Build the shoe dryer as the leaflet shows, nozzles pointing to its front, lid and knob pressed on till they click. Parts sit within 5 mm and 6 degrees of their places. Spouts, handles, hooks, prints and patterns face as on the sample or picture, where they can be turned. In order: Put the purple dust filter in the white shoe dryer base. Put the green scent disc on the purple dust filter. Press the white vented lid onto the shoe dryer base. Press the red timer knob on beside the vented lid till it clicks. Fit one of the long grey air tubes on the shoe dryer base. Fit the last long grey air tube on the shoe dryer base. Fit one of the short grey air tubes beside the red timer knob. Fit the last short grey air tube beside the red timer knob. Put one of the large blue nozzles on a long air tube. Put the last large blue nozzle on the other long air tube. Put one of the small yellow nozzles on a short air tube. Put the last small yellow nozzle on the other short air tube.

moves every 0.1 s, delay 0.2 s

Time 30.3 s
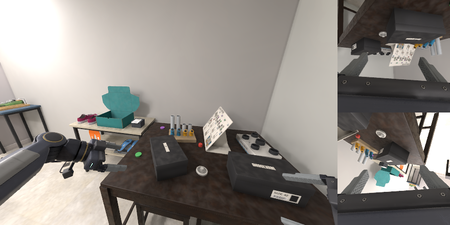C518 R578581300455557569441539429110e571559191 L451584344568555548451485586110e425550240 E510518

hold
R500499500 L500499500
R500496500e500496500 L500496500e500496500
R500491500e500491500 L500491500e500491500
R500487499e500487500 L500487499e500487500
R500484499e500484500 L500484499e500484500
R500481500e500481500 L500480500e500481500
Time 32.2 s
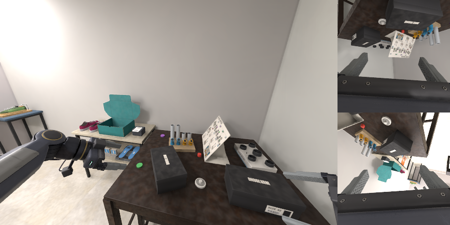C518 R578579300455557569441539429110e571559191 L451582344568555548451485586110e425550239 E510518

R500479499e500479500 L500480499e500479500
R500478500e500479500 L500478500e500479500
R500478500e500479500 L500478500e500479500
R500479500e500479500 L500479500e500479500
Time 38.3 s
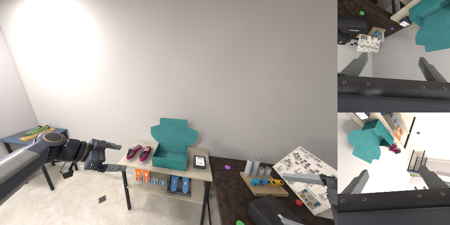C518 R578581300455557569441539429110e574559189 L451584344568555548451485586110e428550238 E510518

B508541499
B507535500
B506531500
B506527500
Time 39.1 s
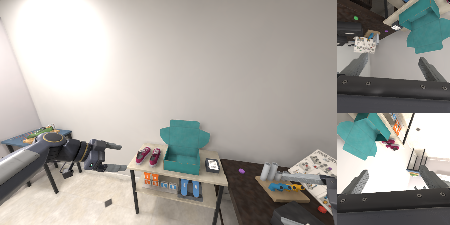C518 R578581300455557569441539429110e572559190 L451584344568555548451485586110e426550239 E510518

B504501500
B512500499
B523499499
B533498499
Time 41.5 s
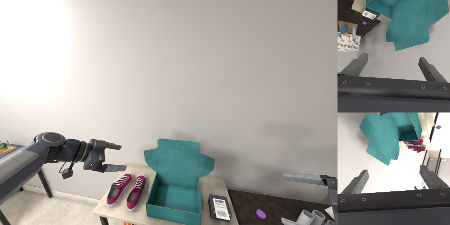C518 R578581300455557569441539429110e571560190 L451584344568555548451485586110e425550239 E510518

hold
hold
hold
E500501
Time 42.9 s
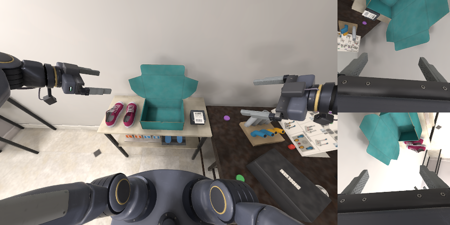C554 R566564316445557561452539421110e575543206 L433568341561555558439485578110e423533233 E501554

hold
hold
hold
hold
R504509505501499498462
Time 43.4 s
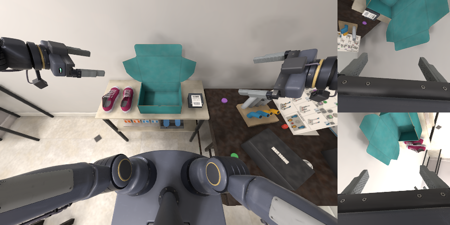C559 R564563319444557560454539420110e576541209 L431566341559555559438485577110e423532233 E500559

R509519512502499496500
R514531520503498493500
R518538524503497490500
R520544527504497488500
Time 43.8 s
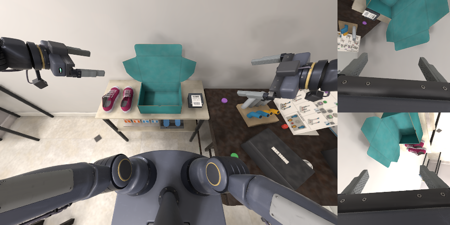C559 R566568323445558561456542421109e576540211 L431566341559555559438485577110e423532233 E500559

R521546528504497487500
R522546528504496486500
R522545528504495486500
R522546529504495485500
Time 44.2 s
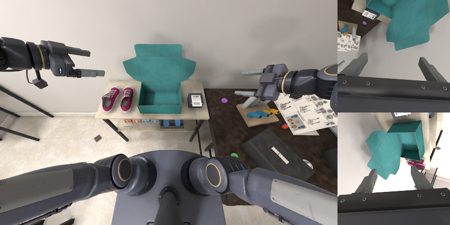C559 R575586334452563561469553421072e579536223 L431566341559555559438485577110e423532233 E500559

R522546528504495484500
R522546528504494483500
R523546528504494483500
R523545528503493483500
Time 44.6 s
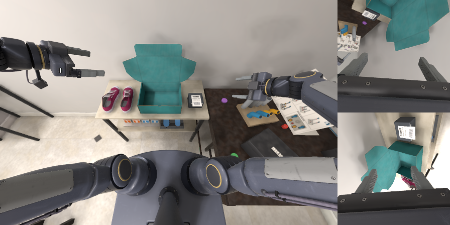C559 R584606346462569561488562423072e579531242 L431566341559555559438485577110e423532233 E500559

R522545527503493483500
R522545528503493482500
R522544527502492482500
R522544527501492482500
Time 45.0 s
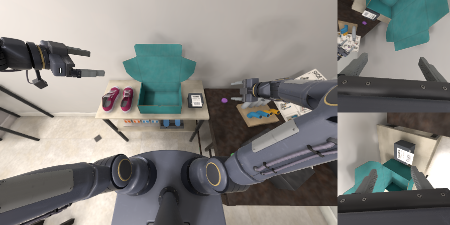C559 R594626358473575561512565425072e577532267 L431566341559555559438485577110e423532233 E500559

R523546528501491481500
R522545528501491481500
R522544527500491481500
R522544527499490481500e506533539
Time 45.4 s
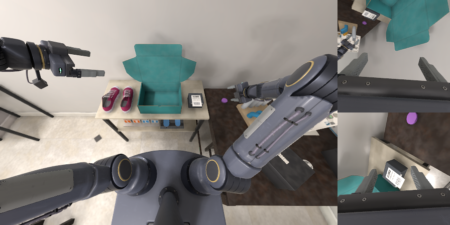C559 R603645370486580559538559429072e580541288 L431566341559555559438485577110e423532233 E500559

R522543528498490481500
R522543528498490480500
R522543528497490480500
R522544528496489480500
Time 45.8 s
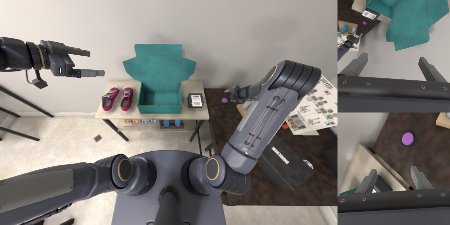C559 R613665381500583556562543435072e583555304 L431566341559555559438485577110e423532233 E500559

R521543527495489480500
R521543526495488480500
R519539525495489482500
R515531519496492486500
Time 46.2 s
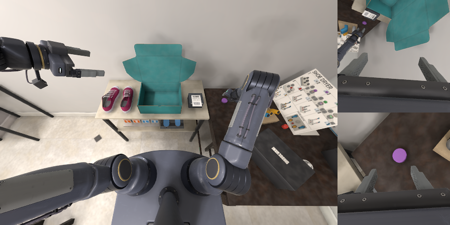C559 R622684392516585551582518445072e582573319 L431566341559555559438485577110e423532232 E500559

R508521514497495491500
R504509507
hold
hold
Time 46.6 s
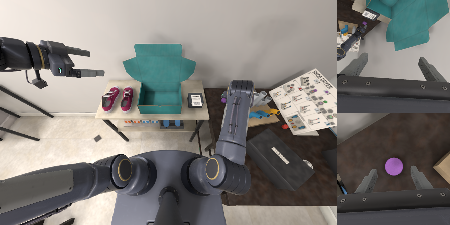C559 R627696400525584548589500454072e577592328 L431566340559555559438485577110e423532232 E500559

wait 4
R500498498
hold
hold
hold
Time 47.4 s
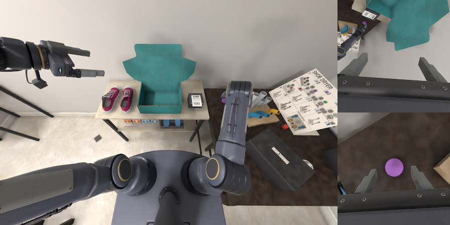C559 R627696400525584548589500454072e576593328 L431566340559555559438485577110e423532232 E500559

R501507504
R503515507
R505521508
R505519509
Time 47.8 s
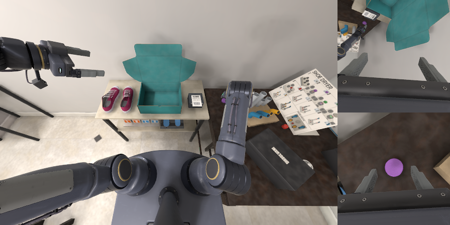C559 R628697401525584548589500453072e576594329 L431566341559555559438485577110e423532232 E500559

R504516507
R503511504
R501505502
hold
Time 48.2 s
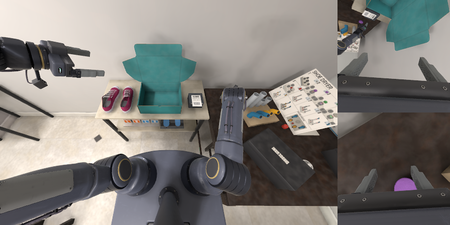C559 R630706404525584548589500454072e577606330 L431566340559555559438485577110e423532232 E500559

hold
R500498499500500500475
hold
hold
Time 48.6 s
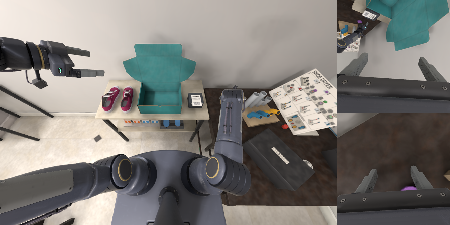C559 R630707405525584548589500454072e577608330 L431566340559555559438485577110e423532232 E500559

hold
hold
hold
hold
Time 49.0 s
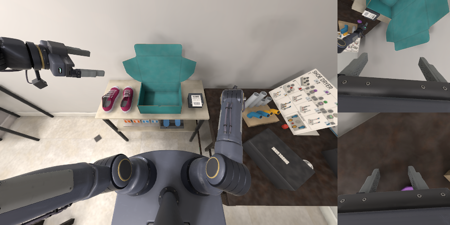C559 R630707405525584548589500454053e577608330 L431566340559555559438485577110e423532232 E500559

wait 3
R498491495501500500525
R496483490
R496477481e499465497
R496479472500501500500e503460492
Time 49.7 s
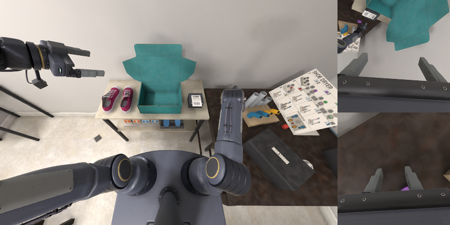C559 R630706404525584548589500454047e577606330 L431566340559555559438485577110e423532232 E500559

R498480463500503499500e517456484
R497485460500503500500
R499492468500502500500
R500499480500502500500
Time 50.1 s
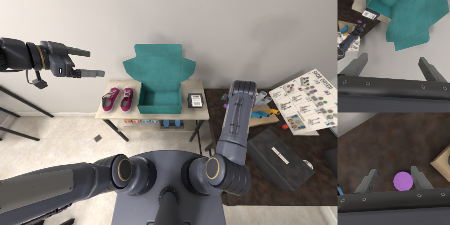C559 R628698394527583548588500452072e581589326 L431566340559555559438485577110e423532232 E500559

R500502492
hold
R500500499
hold
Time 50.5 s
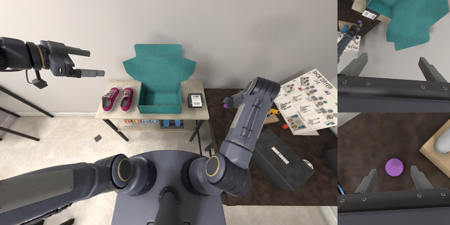C559 R628696385528583548586500449072e589582319 L431566341559555559438485577110e423532233 E500559

R501501499
R503507503499500501500
R504515506
R504520509
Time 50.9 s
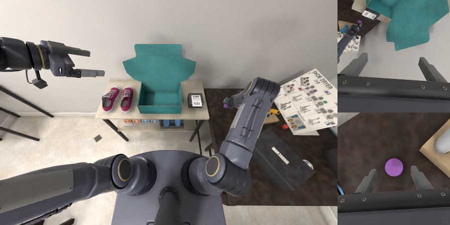C559 R628697385528583548586500449072e589582319 L431566341559555559438485577110e423532233 E500559

R506520507
R505516506
R503511504
R501505502
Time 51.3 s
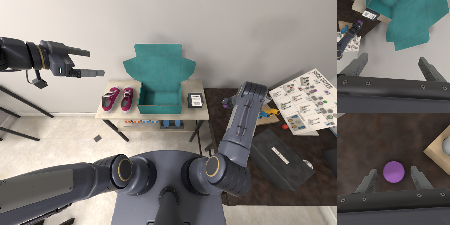C559 R630705388527584547586500449072e587591323 L431566341559555559438485577110e423532232 E500559

hold
hold
R500498499500500500475
hold
R499499500
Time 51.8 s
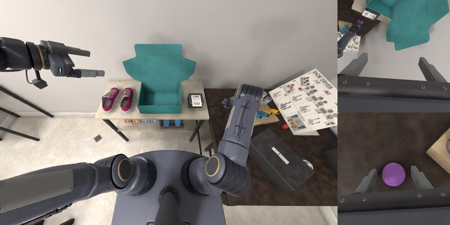C559 R631707390527584547586500449072e586595324 L431566341559555559438485577110e423532232 E500559

hold
hold
hold
hold
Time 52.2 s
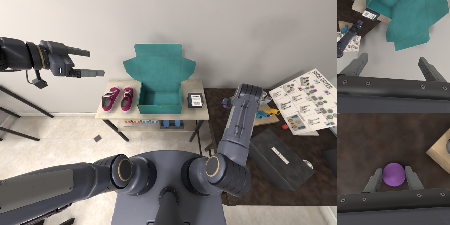C559 R631707390527584547586500449049e586595325 L431566341559555559438485577110e423532232 E500559

hold
R499489498
R496478496
R487466491500499500500
R477461486500498500500
R470457482500498500500
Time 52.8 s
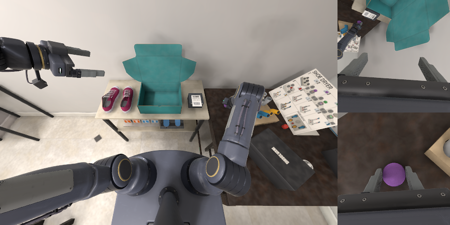C559 R630703389527584547586500449049e585591324 L431566341559555559438485577110e423532232 E500559

R468459480500498500500
R467460479500497500500
R466462478500497500500
R465462478500498500500
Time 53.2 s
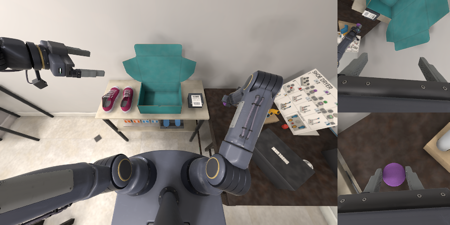C559 R619686383526584548588500452049e583571317 L431566341559555559438485577110e423532232 E500559

R464462477500498500500
R465463478499498500500
R464463477499497500500
R464462478
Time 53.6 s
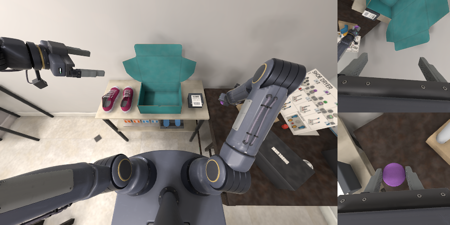C559 R605670374524584549589500455049e576554307 L431566341559555559438485577110e423532233 E500559

R464463477500498500500
R465463478500498500500
R465463478
R465462479500499500500e431488466
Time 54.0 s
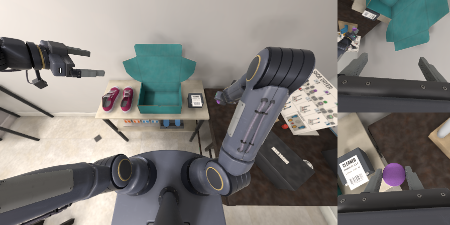C559 R590655365523584549591500458049e558540297 L431566341559555559438485577110e423532233 E500559

R464462479500498500500e431493460
R466463479
R470465481500499500500
R476471485
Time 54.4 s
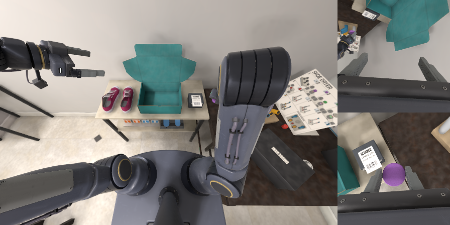C559 R575639356521584550592500461049e532534282 L431566341559555559438485577110e424532233 E500559

R484480489
R493490495
R499496498
R501499500
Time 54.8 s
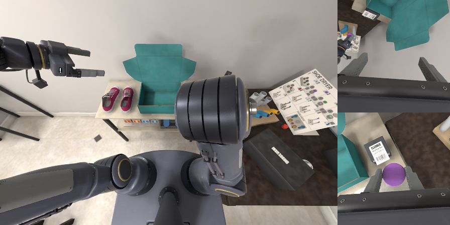C559 R564628350521584550592500461049e514535267 L431566341559555559438485577110e424532233 E500559

hold
hold
hold
R501500499
R502500499
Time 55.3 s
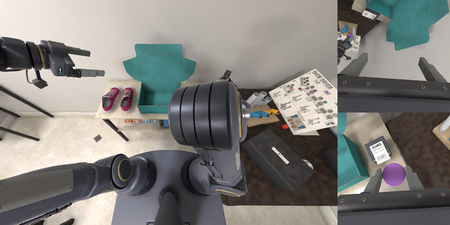C559 R564627349521584550592500461049e513536266 L431566341559555559438485577110e424532233 E500559

hold
R501500499
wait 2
B498500501
B492500502
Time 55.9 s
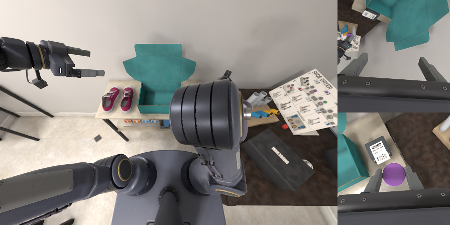C559 R564627349521584550592500462049e513536266 L431566341559555559438485577110e424532233 E500559

B483499505
B474499508
B464498511
B457498513
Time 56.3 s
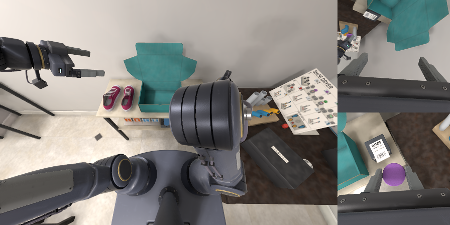C559 R564627349521584550592500461049e513535267 L431566340559555559438486577110e424532233 E500559

B449497515
B443497517
B439497519
B434497521
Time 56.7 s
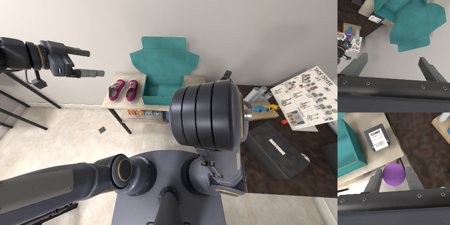C559 R564627349521584550592500461049e514535268 L431566340559555559438485577110e424532235 E500559

B430496522
B430496522
B427495522
B430496521
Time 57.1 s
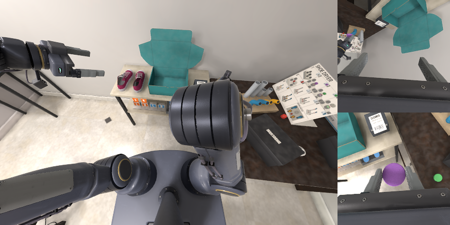C559 R564627349521584550592500461049e514536270 L431566341559555559438485577110e424532237 E500559

B429496522
B434496521
B437496519
B444497517
